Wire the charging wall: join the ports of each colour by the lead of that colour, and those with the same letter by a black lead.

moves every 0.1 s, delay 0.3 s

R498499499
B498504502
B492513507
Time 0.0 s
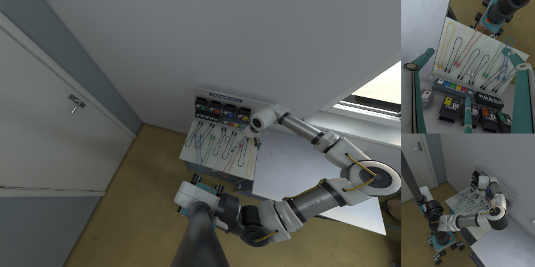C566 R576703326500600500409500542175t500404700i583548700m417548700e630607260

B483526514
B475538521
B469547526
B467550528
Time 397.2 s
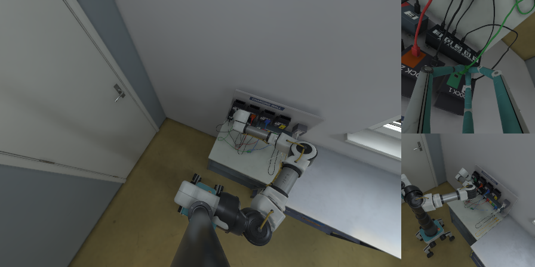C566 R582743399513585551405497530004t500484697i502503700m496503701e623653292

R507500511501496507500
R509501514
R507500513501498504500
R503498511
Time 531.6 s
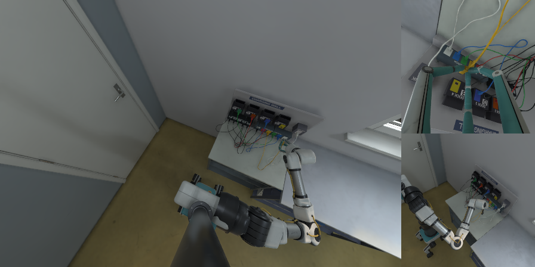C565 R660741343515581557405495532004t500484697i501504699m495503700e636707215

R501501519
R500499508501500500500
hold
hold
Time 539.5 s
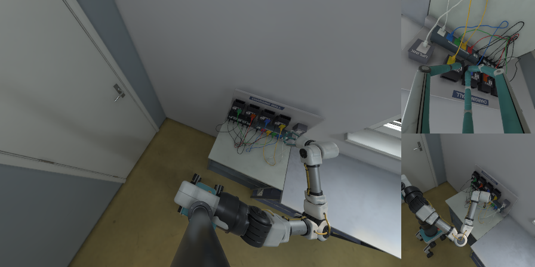C566 R653713341499580559404482522013t500474699i506503699m494503700e642695216

R453514502499506499500t500492500i520512500m480512500e491518504
R442517503498508499500t500486500i517510500m483510500
R434520503499509499500t500486500i513508500m486508500
R432520503499510499500
R431521503499509500500
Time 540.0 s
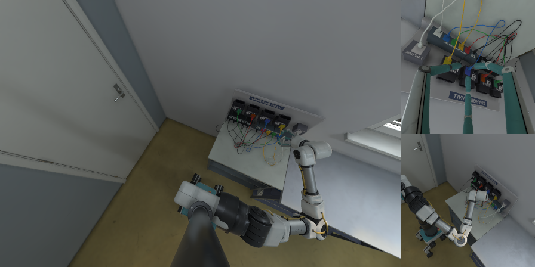C565 R646715341501581559405483526042t500471699i524514699m477513700e641698217

R431520503498509500500e477532530
R433520504498509500500
R437518504498509499500
R448515502499507499500
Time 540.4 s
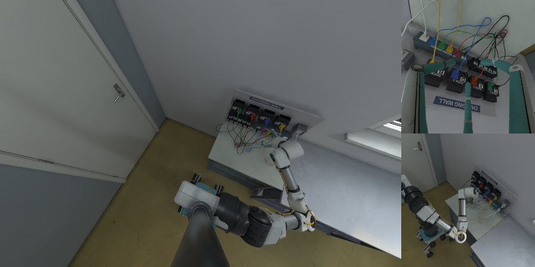C565 R624723342509582557408484537071t500458699i536521699m463521700e636707223

R461511501499505500500
R478506500
R490502500
hold
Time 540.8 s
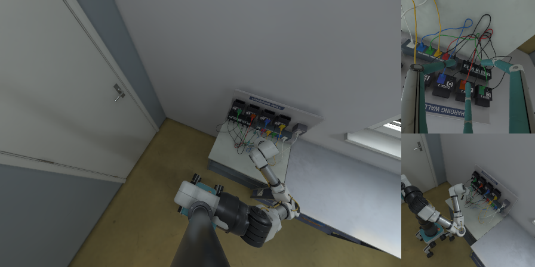C566 R602730343516583554413486547072t500457699i536521699m463521700e626720237

hold
hold
hold
hold
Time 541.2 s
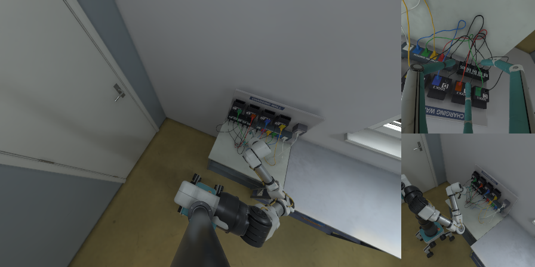C566 R599732343516583553414485549072t500457699i536521699m463521700e624721238

hold
hold
hold
hold
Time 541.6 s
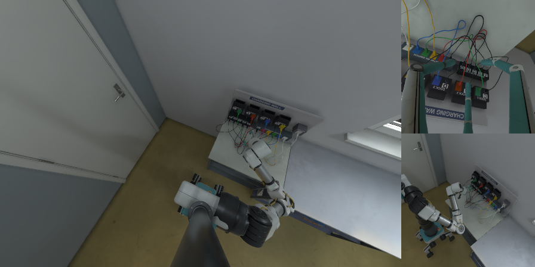C566 R599732343516583553414485548072t500457699i536521699m463521700e625721238

hold
hold
hold
hold
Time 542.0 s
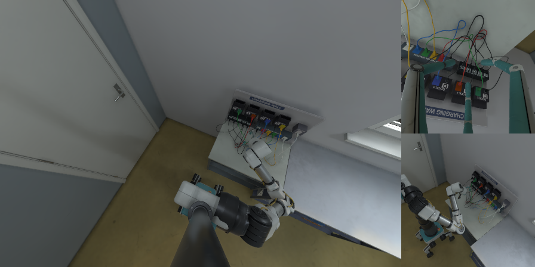C566 R599732343516583553414485548072t500457699i536521699m463521700e625721238

done
